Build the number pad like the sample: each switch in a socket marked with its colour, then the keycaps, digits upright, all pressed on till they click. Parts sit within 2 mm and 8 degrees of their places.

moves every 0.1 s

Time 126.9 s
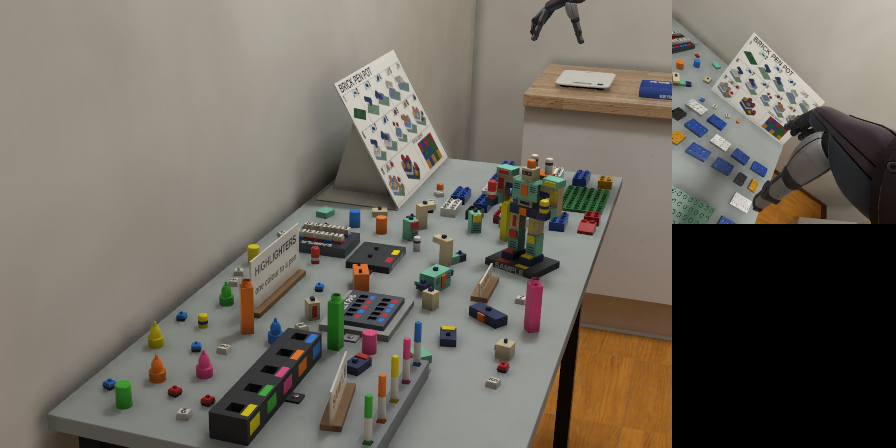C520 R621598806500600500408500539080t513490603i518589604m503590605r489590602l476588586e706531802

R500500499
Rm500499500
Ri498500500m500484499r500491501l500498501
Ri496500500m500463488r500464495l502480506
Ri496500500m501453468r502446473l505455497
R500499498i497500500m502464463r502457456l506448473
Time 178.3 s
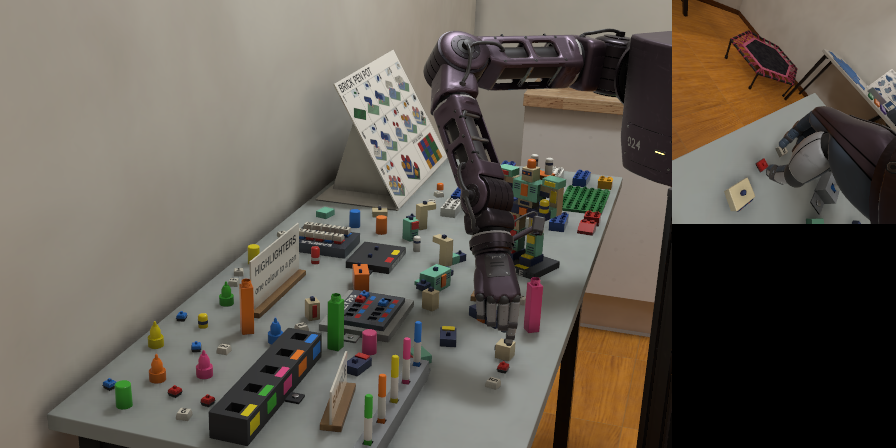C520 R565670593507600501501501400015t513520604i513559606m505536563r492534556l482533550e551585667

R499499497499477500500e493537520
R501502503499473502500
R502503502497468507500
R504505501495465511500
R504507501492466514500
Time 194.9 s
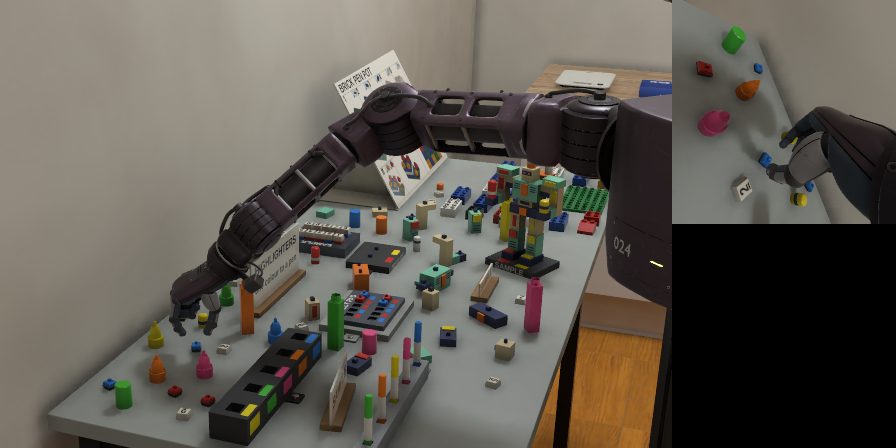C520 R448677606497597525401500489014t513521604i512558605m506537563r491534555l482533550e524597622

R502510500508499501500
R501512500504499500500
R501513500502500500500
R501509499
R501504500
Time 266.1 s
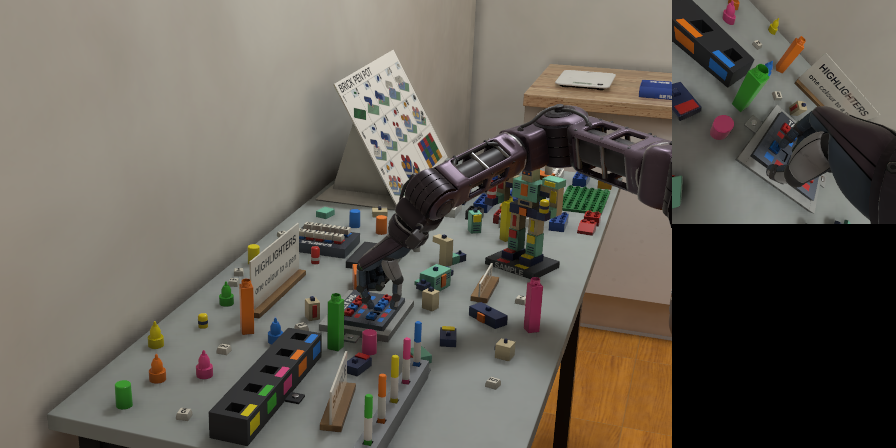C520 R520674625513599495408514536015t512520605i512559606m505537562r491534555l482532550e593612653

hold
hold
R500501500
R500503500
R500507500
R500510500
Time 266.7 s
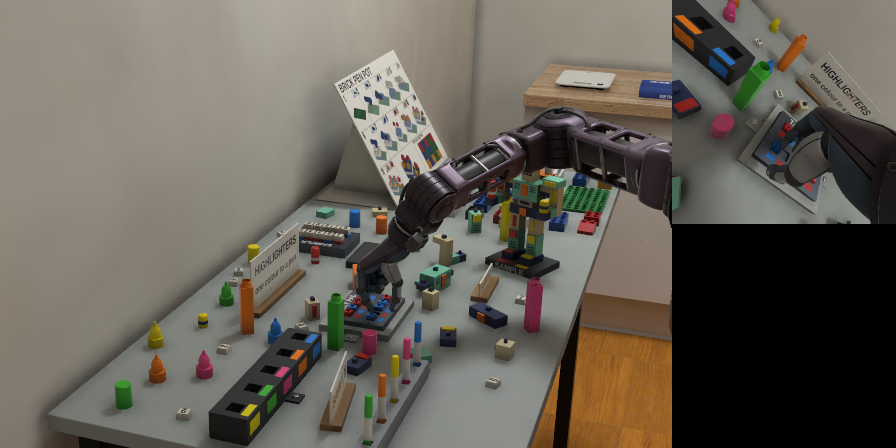C520 R520675625513599495408514536015t512520605i512558606m505537562r491534555l482532550e593612653

R501513499501500500500
R502516499i500502500
R503516499
Ri500505501
Ri500506502
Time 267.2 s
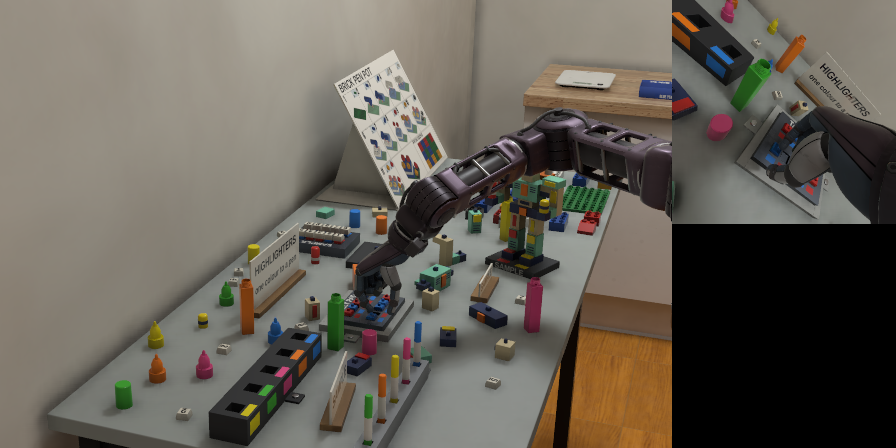C520 R519676626510599496407511536013t512520605i513555603m505537562r491534555l482532550e593613653

Ri500507503
R503511498
R502502499i500508504
R500492502500500498500i500508503
R501486513502504505500i499508502
R504483525505507512500i499501500
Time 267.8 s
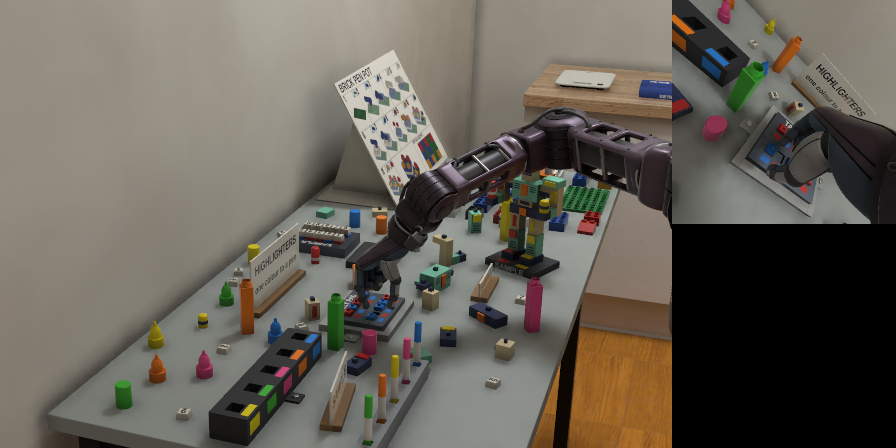C520 R519673628509600497408509538017t512520605i513563607m505537562r491534555l482532550e595612654

R507487529504509510500i500497499
R505493526502508504500i500495499
R502498516
hold
hold
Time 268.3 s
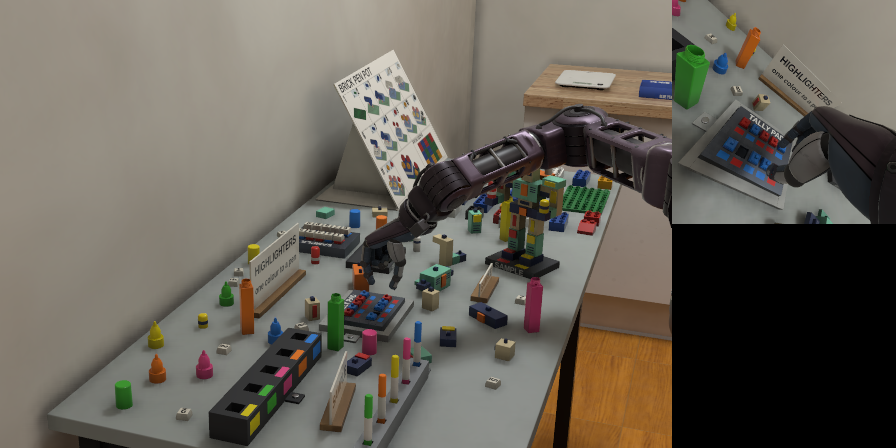C520 R521670639500600501412500547015t512520605i513559606m505537562r491534555l482532550e602612657

hold
R500497499e499494501
R500492499e500489500
R500484499e500484500
R501477499e501481500
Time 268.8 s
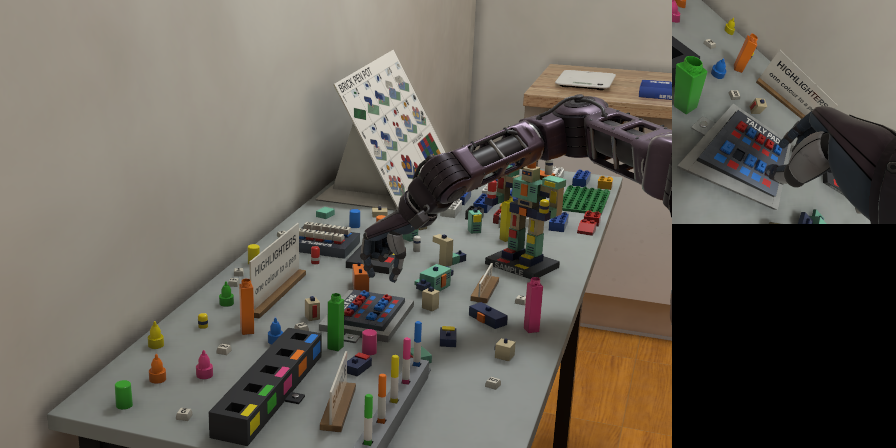C520 R521665639500600501412500547015t512520605i513559606m505537562r491534555l482532550e602609657

R501474499e501479500
R501477499e501480500
R500480499e500481500
R500482499e500482500
R500481499e500482500
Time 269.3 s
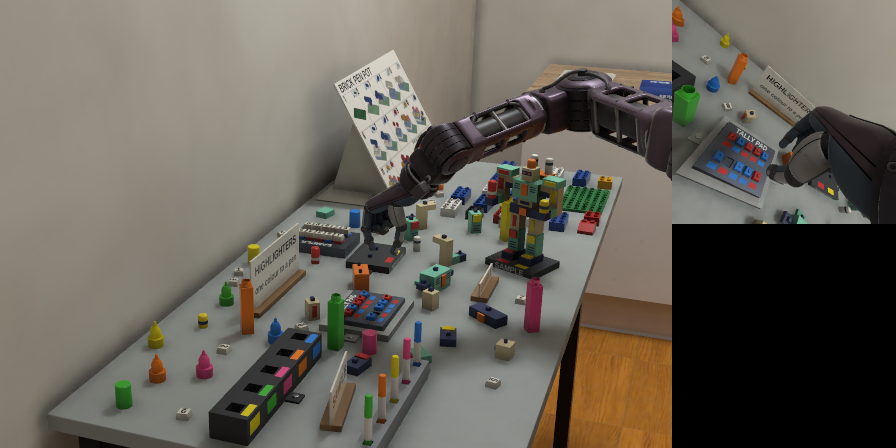C520 R521654639500600501412500547015t512520605i513559606m505537562r491534555l482532550e602598657

R501482499e500482500
R501482499e500482500
R501486499e500483500
R500493499e499489500
hold
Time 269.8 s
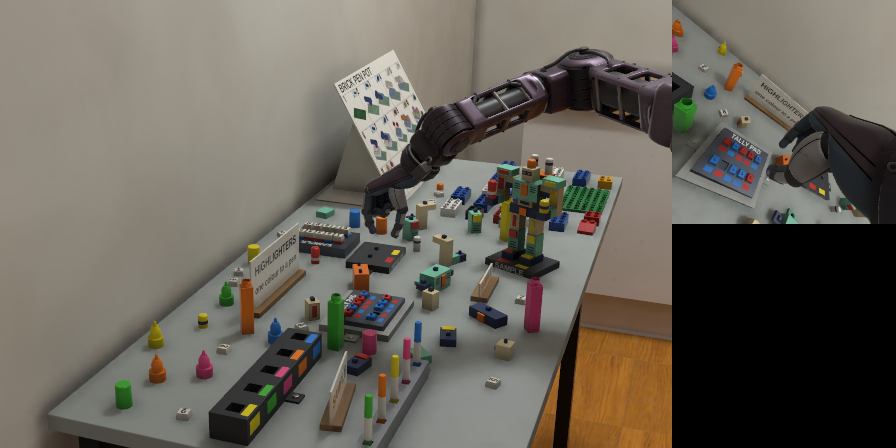C520 R521647639500600501412500547015t512520605i513559606m505537562r491534555l482532550e602589657

hold
hold
hold
hold
B499496503
B498488509
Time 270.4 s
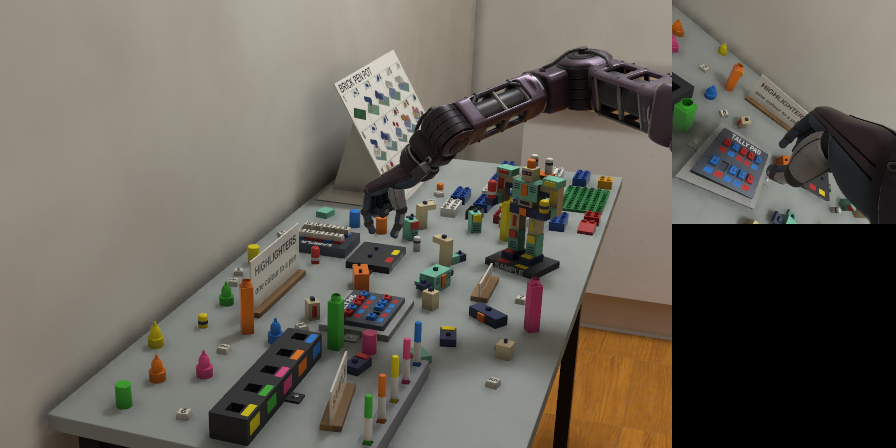C520 R520647639500600501412500547015t512520605i513559606m505537562r491534555l482532550e602589657

B496480517
B494472523
B493464528
B492457533
B491452539
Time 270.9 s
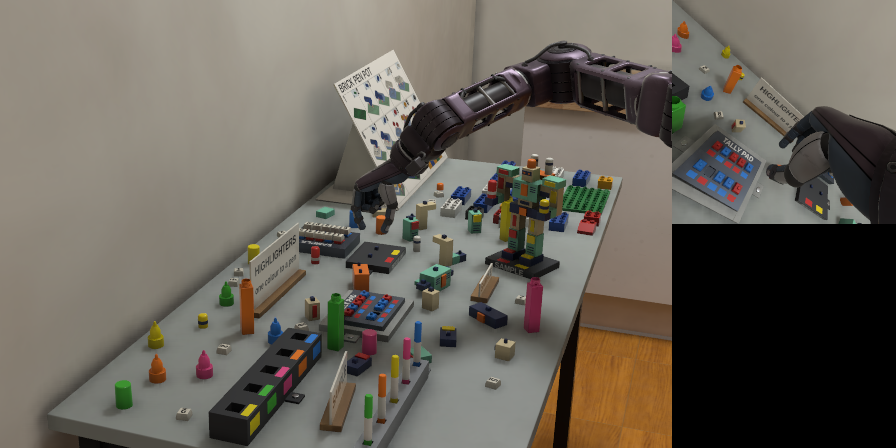C520 R517647644500600501408500539015t512520605i513559606m505537562r491534555l482532550e596589669

B490448542
B490444545
B490440547
B490440548
B489440548
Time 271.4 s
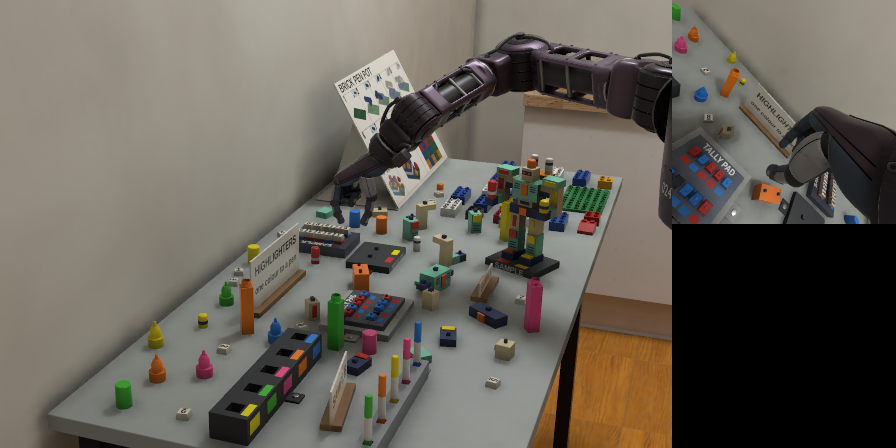C520 R507647653500600500402500521015t512520605i513559606m505537562r491534555l482532550e582589690

B489441548
B490443546
B491445544
B491451539
B492456535
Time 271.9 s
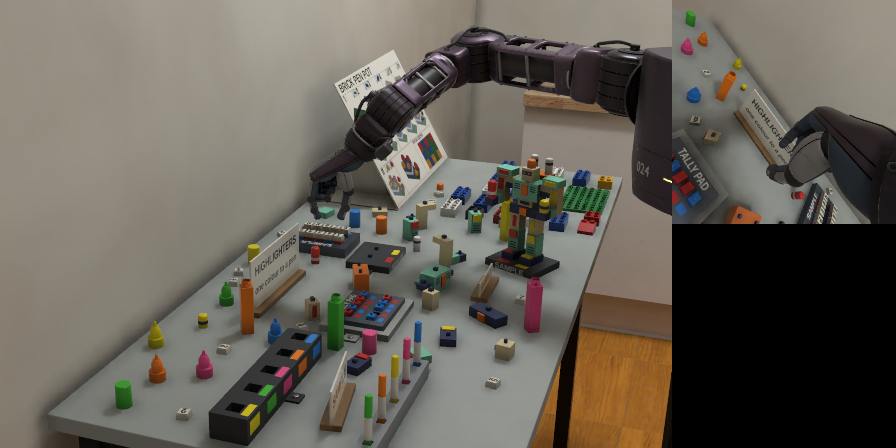C520 R499647658500600500400500506015t512520605i513559606m505537562r491534555l482532550e565589708

B493463530
B494470524
B495478518
B497485512
hold
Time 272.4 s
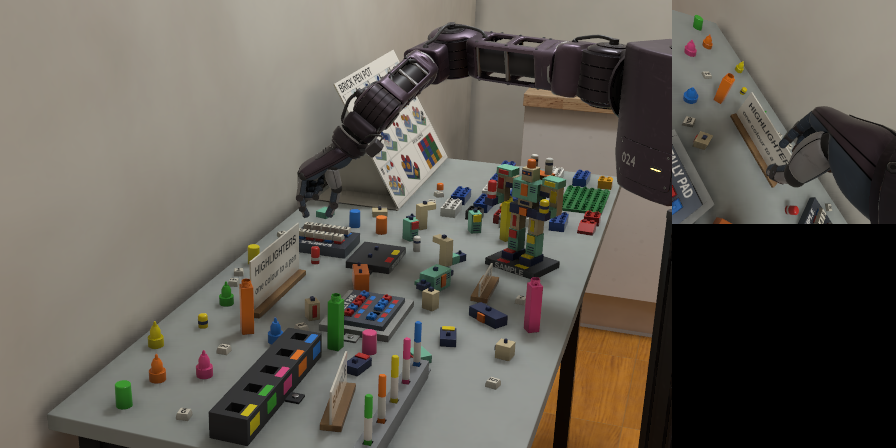C520 R494647660500600500400500497015t512520605i513559606m505537562r491534555l482532550e555589716

hold
hold
hold
hold
R496497512500503500500
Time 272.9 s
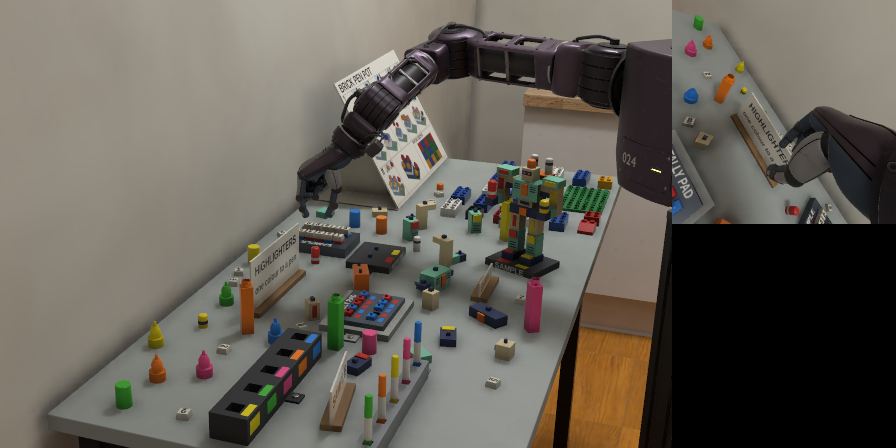C520 R494647661500600500400500498015t512520605i513559606m505537562r491534555l482532550e555589716

R491493523500507500500
R486492534500511500500
R484495540500513500500
R483499543500513500500
R482503543500513500500
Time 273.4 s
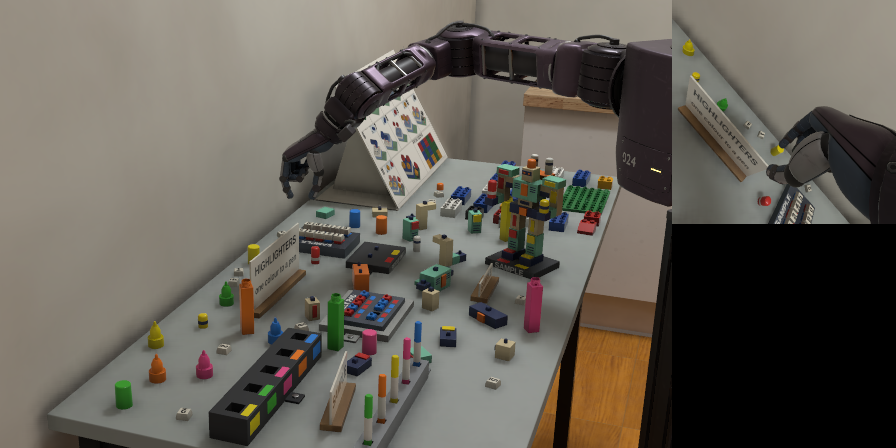C520 R485645680500600500402500518015t512520605i513559606m505537562r491534555l482532550e559589720

R482508542500513500500
R484511540500512500500
R487511532500510501500
R491508523500507501500
R496504511501504500500
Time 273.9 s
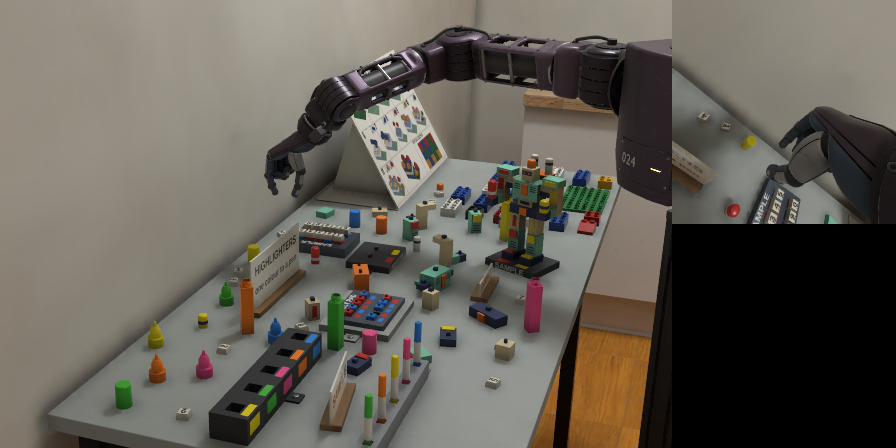C520 R478650698500600499406501535015t512520605i513559606m505537562r491534555l482532550e560591720

R499501503
hold
R501499499500500501500
Re500497501
hold
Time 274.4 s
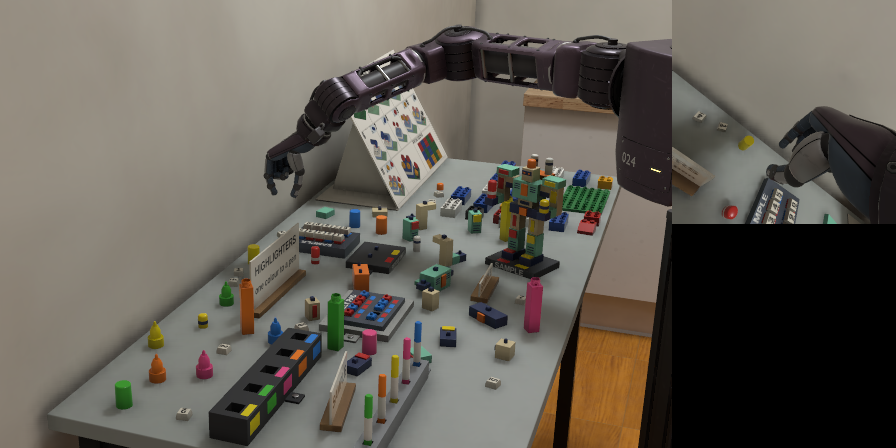C520 R478651698500600500407500536015t512520605i513559606m505537562r491534555l482532550e559591720

R501499499
hold
R502499500500499500500
R504497502500492500500
R508496504500484500500
R511496505500476500500
